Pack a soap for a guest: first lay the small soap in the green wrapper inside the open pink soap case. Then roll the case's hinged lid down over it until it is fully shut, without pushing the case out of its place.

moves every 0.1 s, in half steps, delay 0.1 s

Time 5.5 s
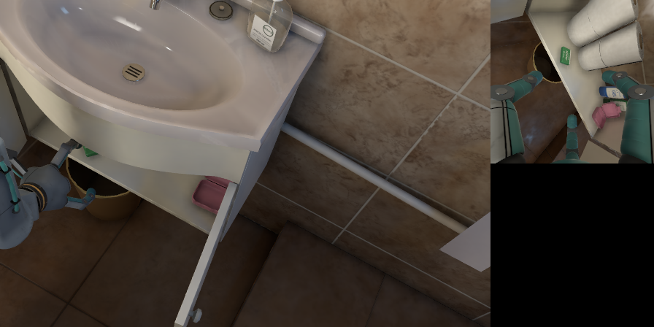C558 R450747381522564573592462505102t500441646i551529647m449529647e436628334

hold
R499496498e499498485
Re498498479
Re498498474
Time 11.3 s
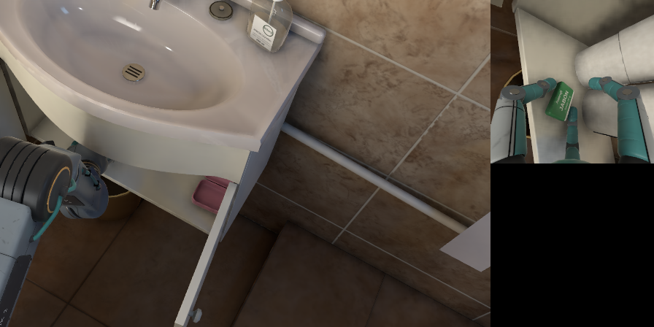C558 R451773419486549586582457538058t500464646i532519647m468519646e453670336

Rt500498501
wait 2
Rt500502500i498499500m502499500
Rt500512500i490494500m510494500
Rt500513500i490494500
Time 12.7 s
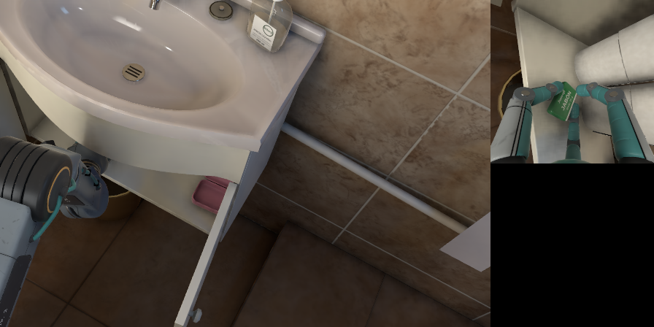C558 R452773419486550586582456538028t500476647i512506642m478518646e453669335

Ri499499500m511485495
Rm510484494
hold
hold
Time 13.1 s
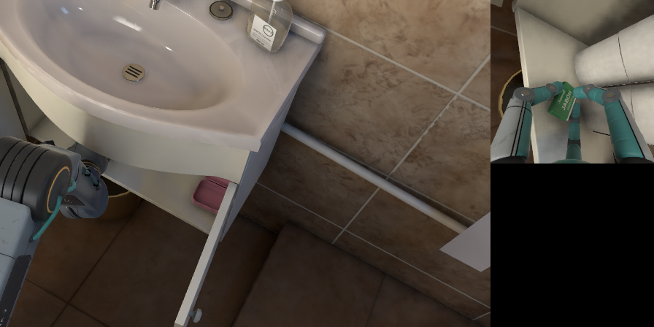C558 R451773419486550586582456538026t500476647i509505641m478518646e453669335

R502500499
hold
Rm510483494
hold
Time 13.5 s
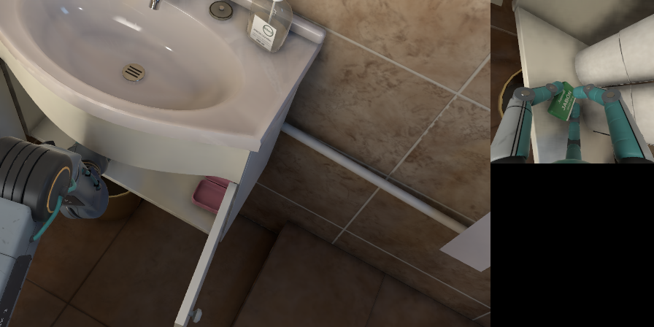C558 R452773419486550586582456538026t500476647i509505641m478518646e453669335

R501488493
R502476486
R510460475501502502500
R522450464503506501500
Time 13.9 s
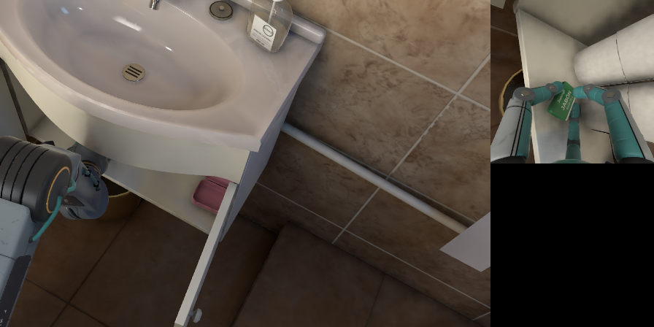C558 R452771417486550586582456538026t500476647i509505641m478517647e453668335

R548454457504514500500
R577466453504526500500
R602482454507534501500
R616492454507540501500m510483494
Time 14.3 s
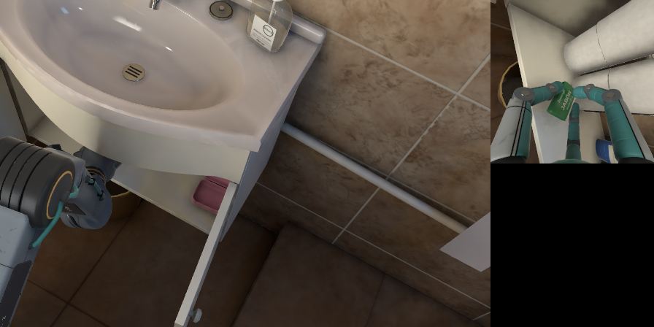C558 R458765412492548587584456532026t500476647i509505641m478517647e455661330

R621498456509542500500
R623498455509544500500
R624500456509544500500
R624500456509546500500
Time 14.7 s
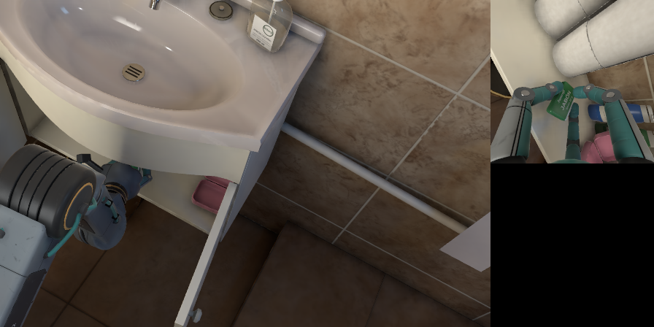C558 R481764404514544589589456507026t500475647i509505641m477516647e462661328

R622500457509546500500
R624498456509546500500
R622498457509544500500
R622498457509544500500
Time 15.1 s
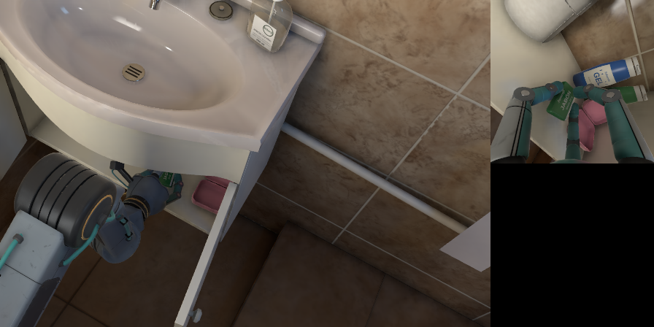C558 R502764397536539584588456483026t500475647i509505641m477516647e469663326

R615500461509540500500
R602498467508536498500m510483493
R581500478506528499500
R559502492504520500500
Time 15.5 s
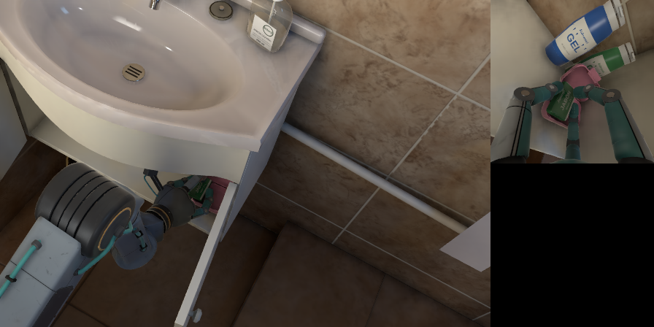C558 R519764392552536577583458464026t500475647i509505641m476516647e475666324

R536504500
hold
hold
hold
